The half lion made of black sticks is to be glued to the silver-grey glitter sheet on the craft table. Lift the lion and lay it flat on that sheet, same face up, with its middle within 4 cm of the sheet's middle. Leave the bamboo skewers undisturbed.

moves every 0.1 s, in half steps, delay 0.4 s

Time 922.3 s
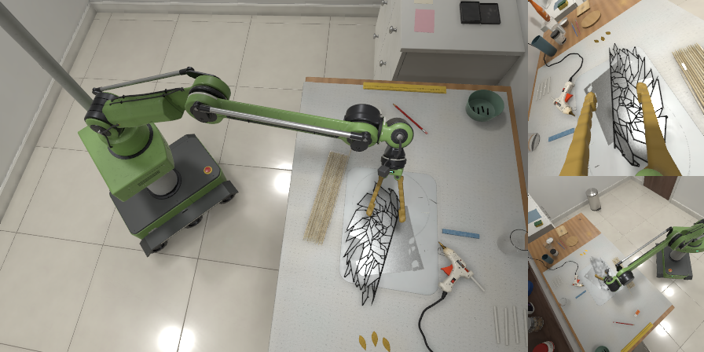C566 R561759323491570429408523533079e427703402

R493530523533512490500
R494530517533514490500
R497526515535512489500
R502524511535512489500
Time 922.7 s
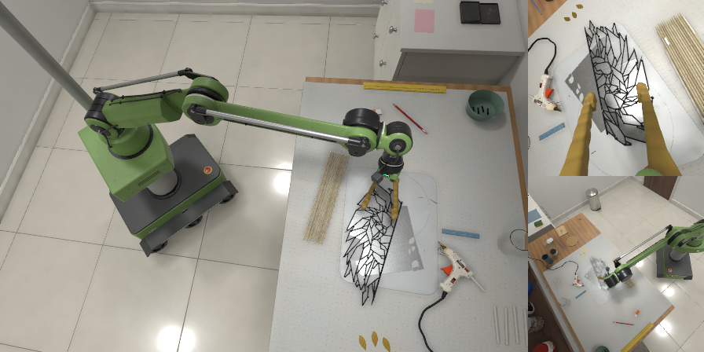C566 R558767331491587451415519549079e426701399

R501520506533512490500
R504516502533512490500
R501510502533512490500
R501506502528510493500
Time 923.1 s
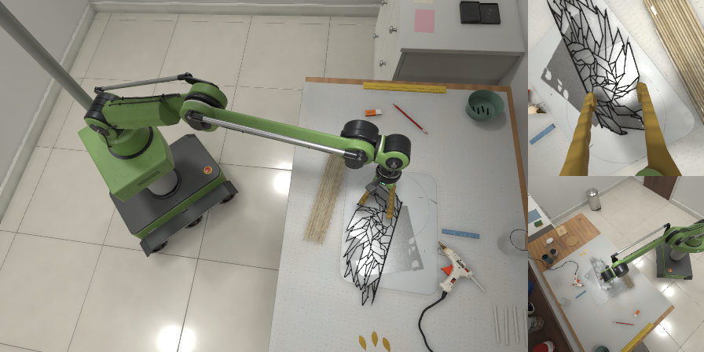C566 R558773334495596472420513559079e425702395

R501502502520508495500
R498500501511504496500
hold
hold
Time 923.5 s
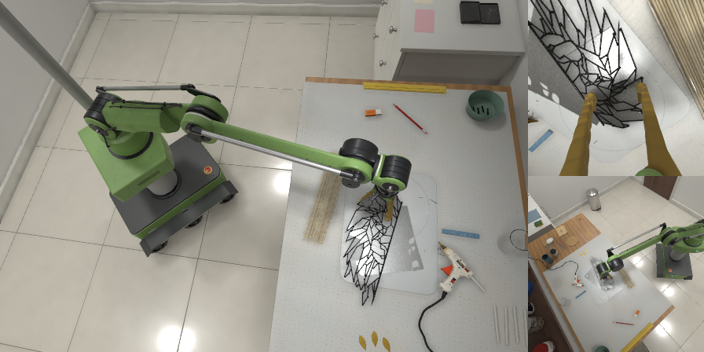C566 R559776335500600495427503568079e424707388

hold
hold
hold
hold
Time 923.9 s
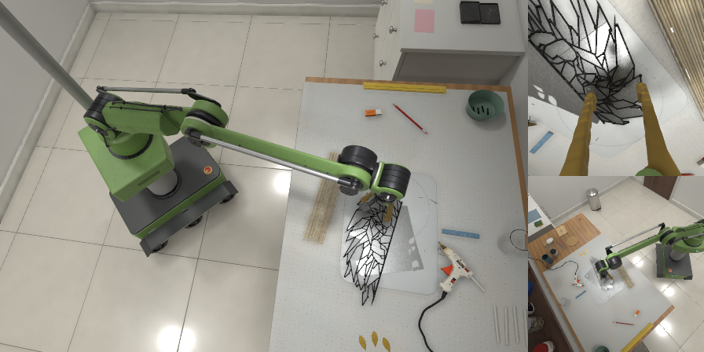C566 R559777335503600502429500570079e424709385

R496500500
R496504500500502500500
R496506500
R497508499
R497508499
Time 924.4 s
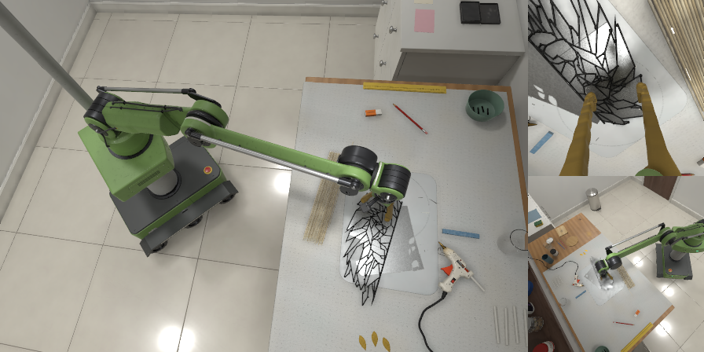C566 R559777335503600502429500570079e424709385

R499510498
R497508499
R497506499
R497504499
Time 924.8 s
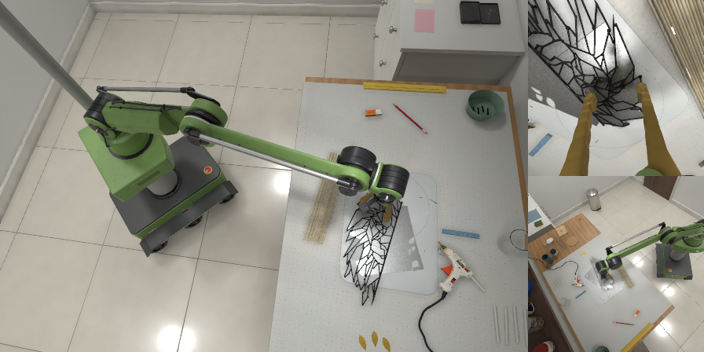C566 R558778336503600502429500571079e424708385

R499504498
R499504498
R497504499
R496498500
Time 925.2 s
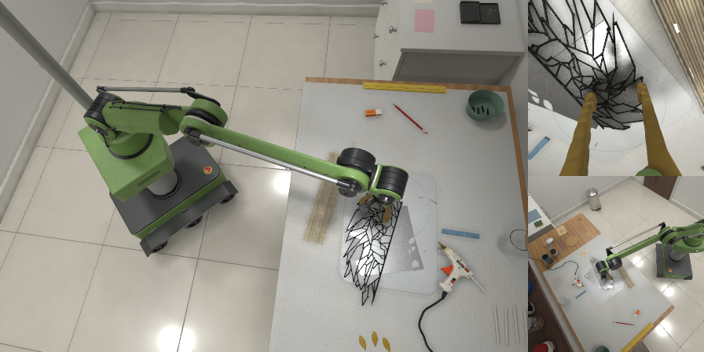C566 R558780336503600502429500571079e424708385

R497498499
hold
hold
hold
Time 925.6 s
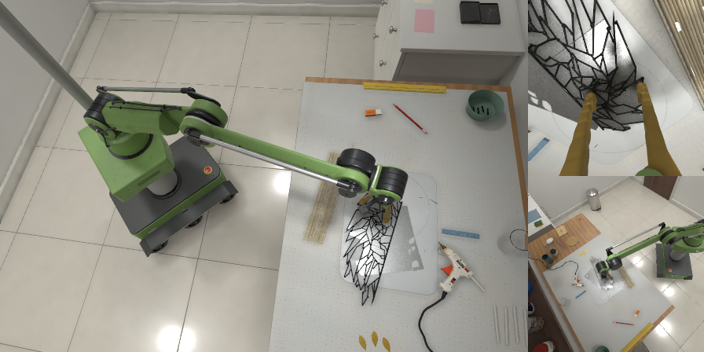C566 R558781335503600502429500571079e424708385

hold
R498498501500496500500
R499498505500490500500
R498498508498486501500
R497498511498482501500
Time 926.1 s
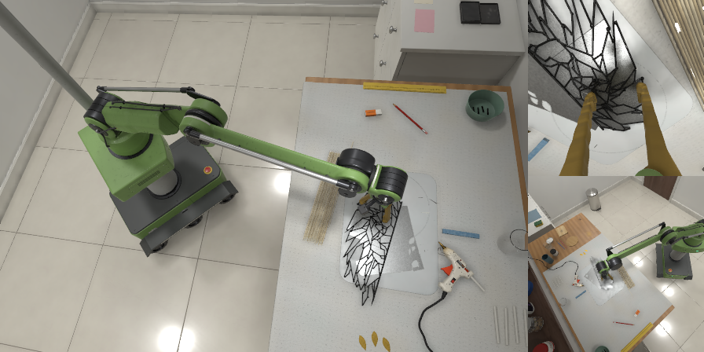C566 R558781336503600502429500571079e424708385

R496498514498478501500
R495498519498474501500
R495498524497470502500
R495498526498468501500
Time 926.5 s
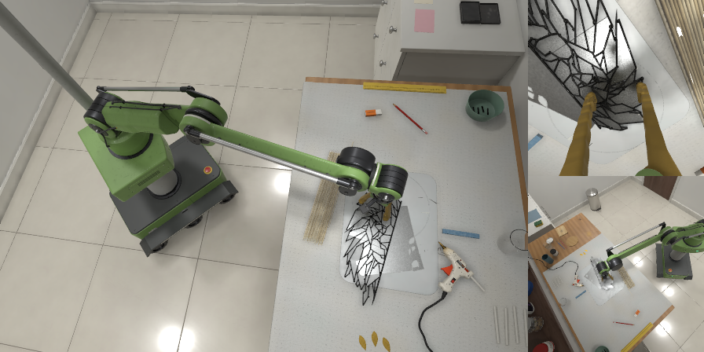C566 R558781337502600502424500565079e424707386

R497500530500470500500
R497498534500470500500
R500498539500470500500
R501498541500472500500
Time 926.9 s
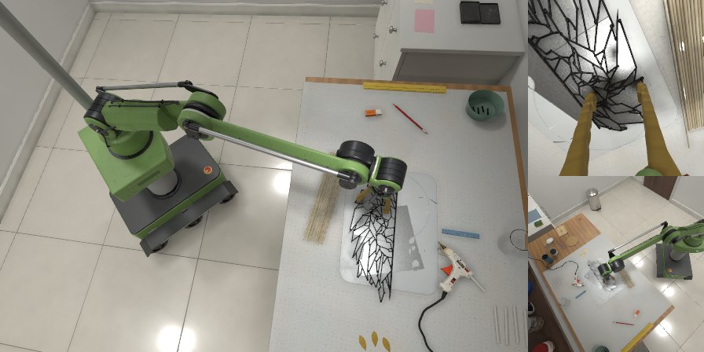C566 R558781342500600500411500545079e423702389

R504498542497478502500
R506498543489482502500
R509498539480488502500
R508496533474492503500
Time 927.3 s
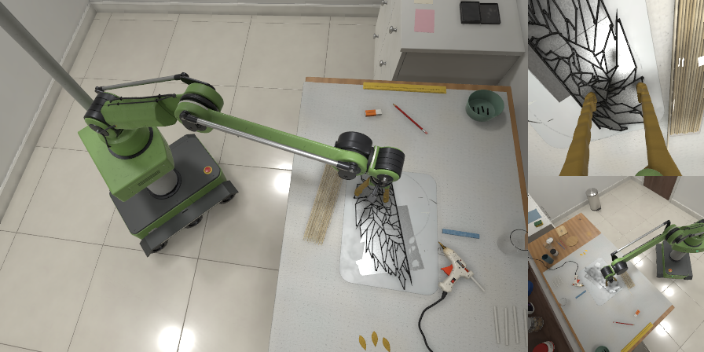C566 R558781350500600500404500526079e422699392

R509496532473496505500
R509496532473498505500
R510498533470498504500
R513496534470500504500
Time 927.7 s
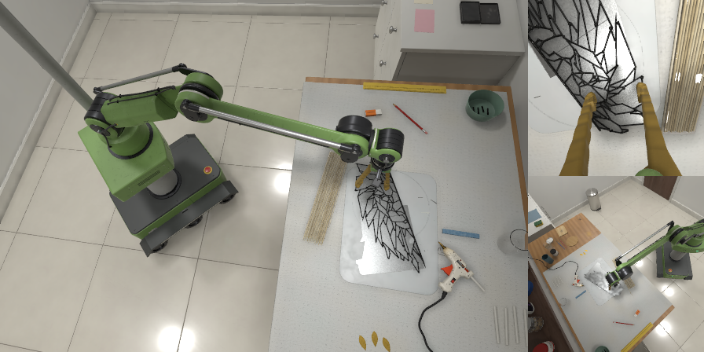C566 R560781359498599487401500514079e423695401

R514496536471500503500
R513498534471498503500
R513496534471494503500
R516498535473492502500
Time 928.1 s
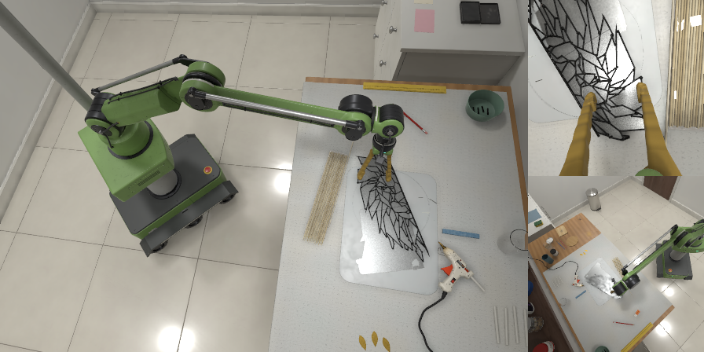C566 R562780366496595468401500513079e425695408

R517496537476488502500
R520498542478486501500
R519498540479484500500
R520496542481484499500
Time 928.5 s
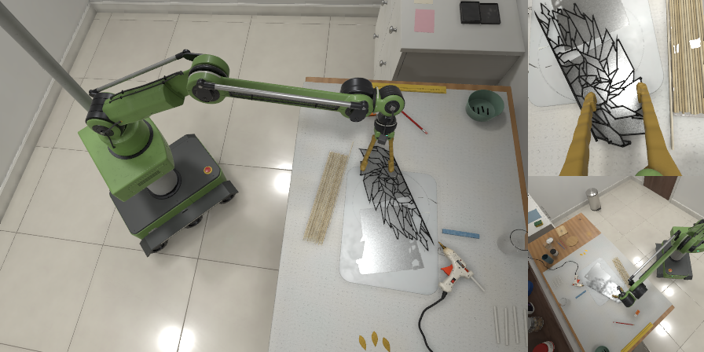C566 R566780373495586449400500510079e428698417

R522498541490482499500
R523500540497478499500
R520498526500472500500
R514498515500466500500
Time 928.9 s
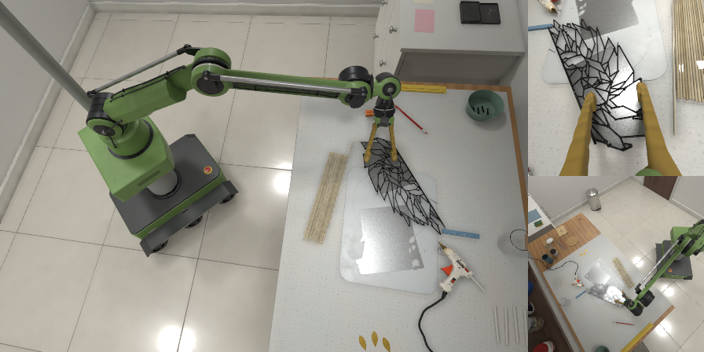C566 R571779384502575434400500498079e429700428

R509496499502466499500
R507498491502466499500
R504498484502466499500
R502496483501464497500
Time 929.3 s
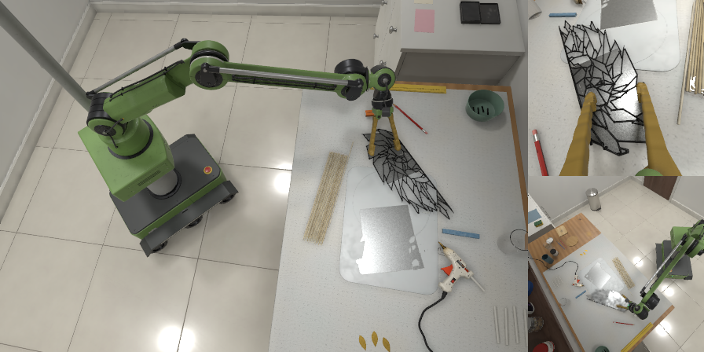C566 R575780390513574434402499480079e428697430

R500498477499466498500
R498498473500468500500
R502498471502468499500
R501496469502468499500
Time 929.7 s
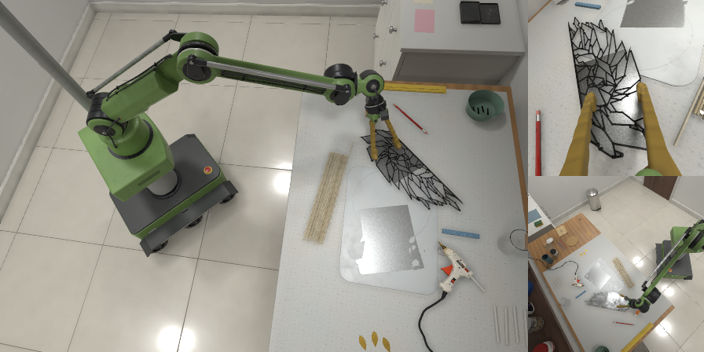C566 R577780387532574441412500453079e420684427

R500498472502474499500
R500498477502478499500
R502498480500482500500
R500498484500486500500
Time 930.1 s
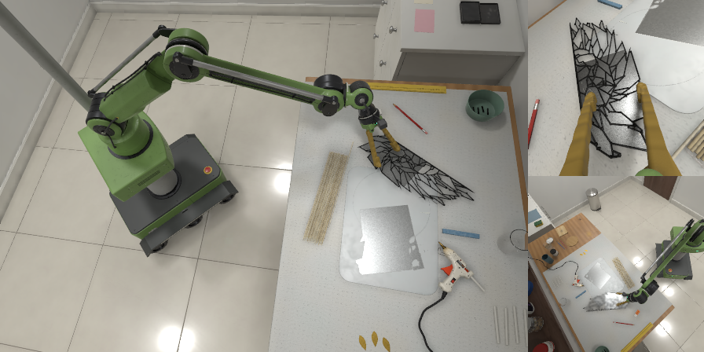C566 R577780382544574449424500435079e416678424

R499498491500490500500
R498498492
R499498498502498499500
R499498498
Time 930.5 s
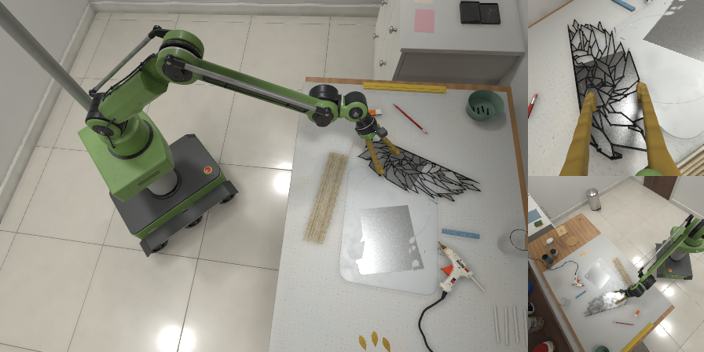C566 R578780378551574456435500424079e414675419

hold
hold
hold
R499490498
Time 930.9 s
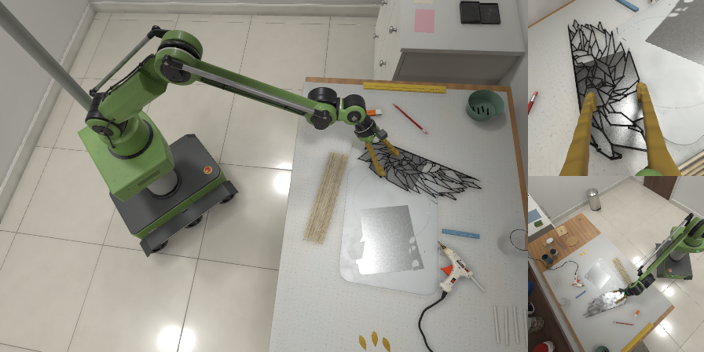C566 R577780377553574459438500422079e413674418

R499482498500500500503
R492478498499500498500
R490478499498498497500
R509476492497496495500
R535478484496496493500
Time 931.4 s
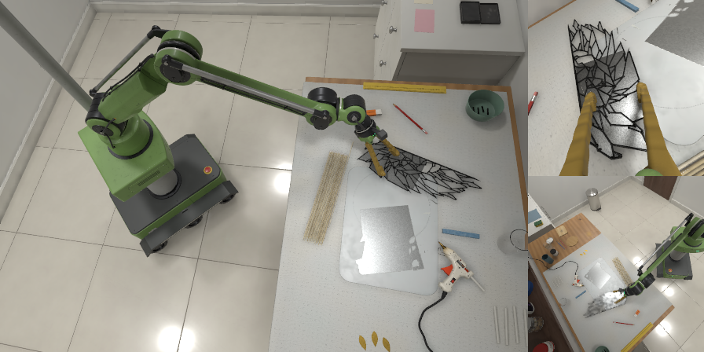C566 R577778377552574459438500422079e412673418

R555484479495496491500
R567486479493494492500
R576492476493494492500
R581494476495496491500
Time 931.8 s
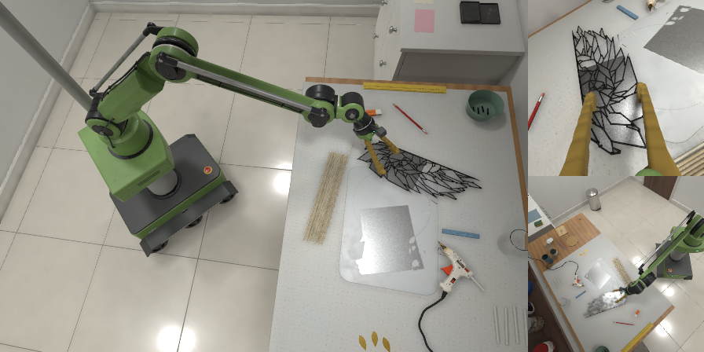C566 R577774376555573458439500421079e411671418

R583496475495496491500
R581498476495494491500
R577502478494494490500
R573504478494494490500
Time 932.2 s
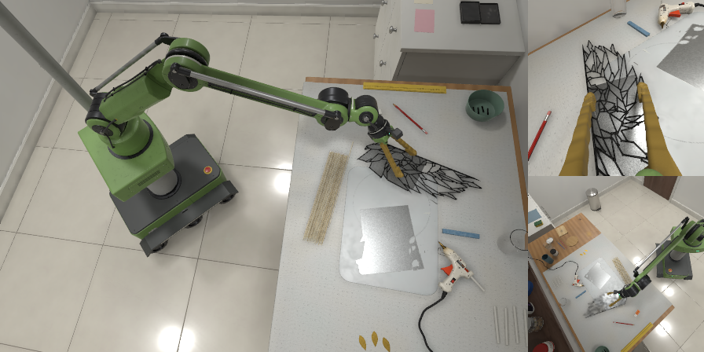C566 R592772371559568457442500419082e418681416

R562506482494494490500
R551508484495496491500
R538508489495496491500
R525508492494494490500
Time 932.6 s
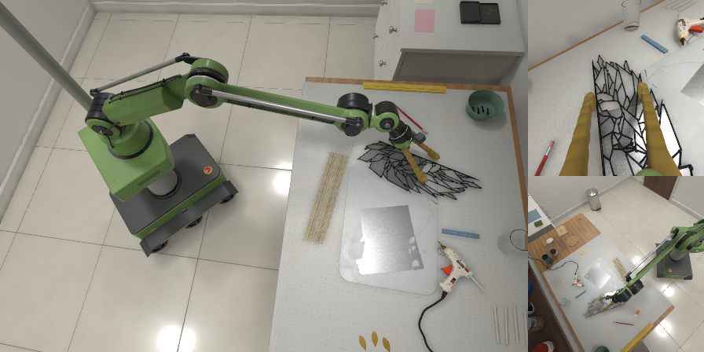C566 R612772366565563457445499416082e430706412

R515504494495494491500
R510504497497496495500
R502500499
hold
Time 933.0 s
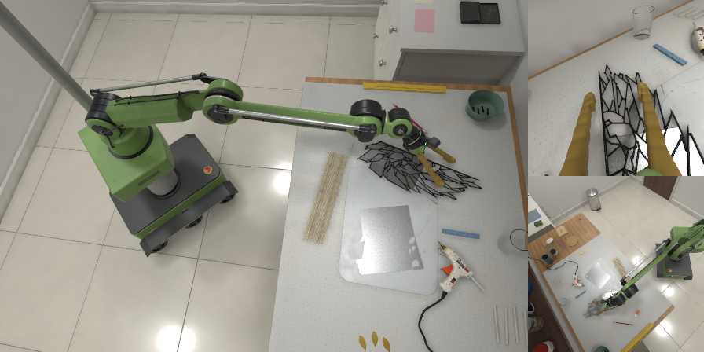C566 R622774363568559457447499415082e435720411

hold
hold
R499498498
R499500498
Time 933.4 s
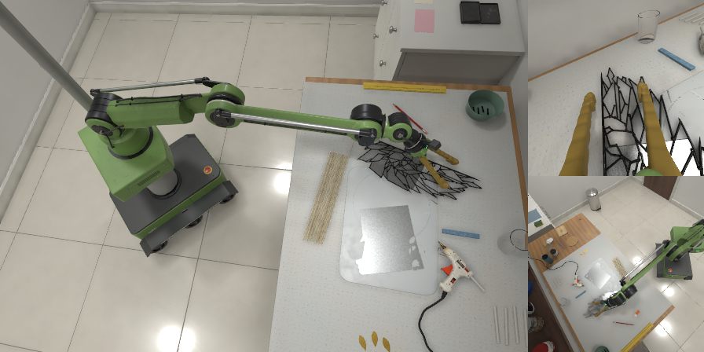C566 R625775363572555458450499413082e436723410

R499504498
R497506499
R497508499
R497506499
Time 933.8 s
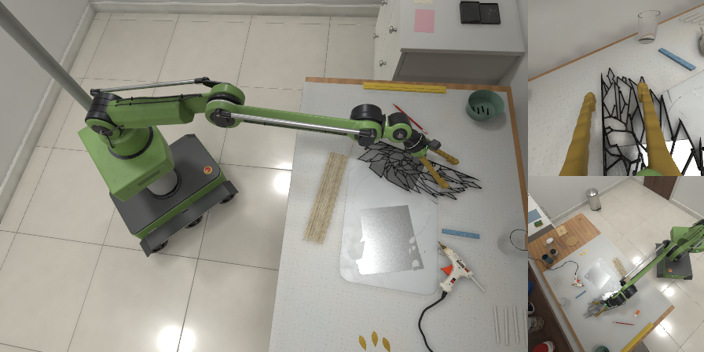C566 R625776362572555458450499413082e436724410

R497508499
R497508499
R497506499
R497504499
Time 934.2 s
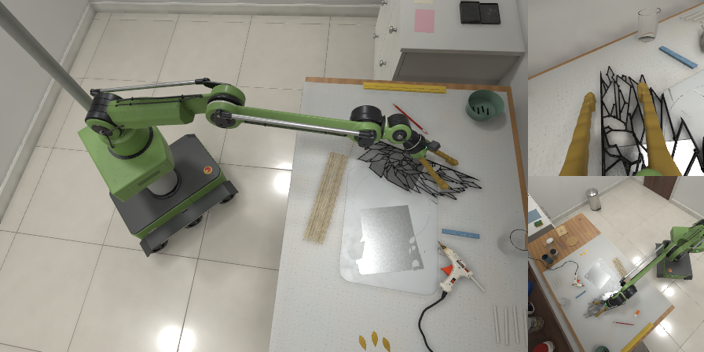C566 R625778362572555458450499413082e436725410

R497502499
R497504499
R497504499
hold
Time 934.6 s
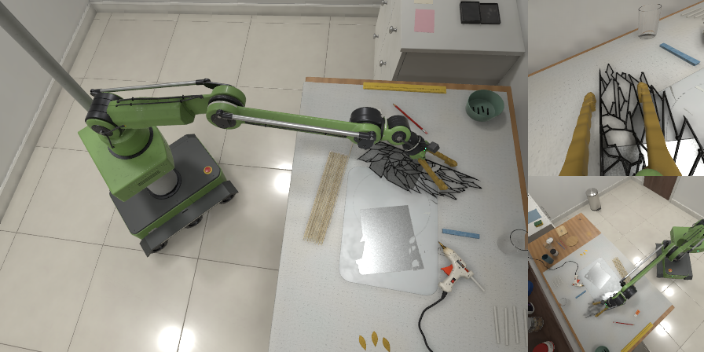C566 R625779363572555458450499413082e436725410

R496498500
R497498499
hold
hold
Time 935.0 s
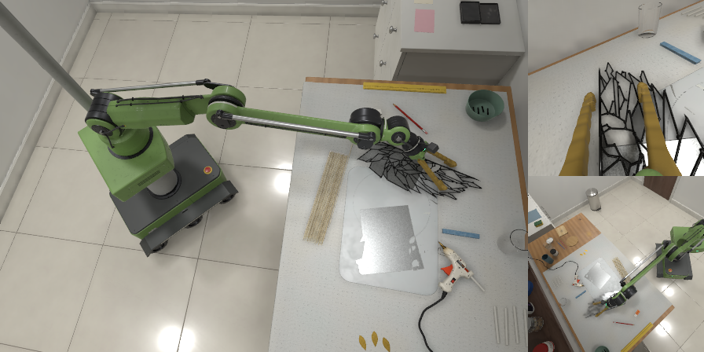C566 R625780363572555458450499413082e436726410

hold
hold
R499498498500500500489
hold
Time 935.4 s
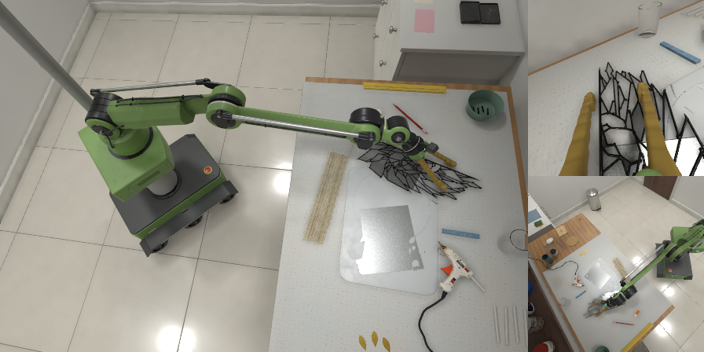C566 R625780363572555458450499413082e436725410

hold
hold
hold
hold
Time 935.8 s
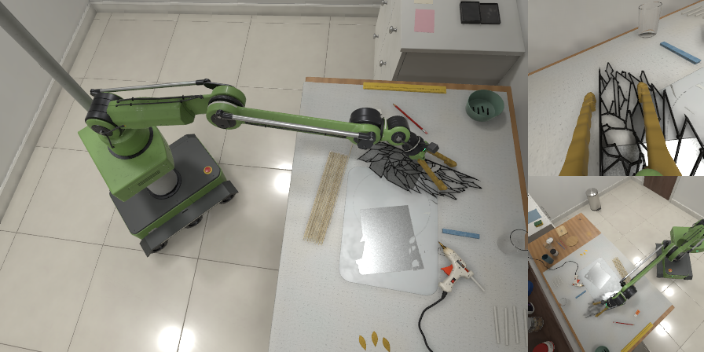C566 R625780363572555458450499413081e436726410

R496498498499500498490
R496498498499500498490
R499500498500500500490
hold
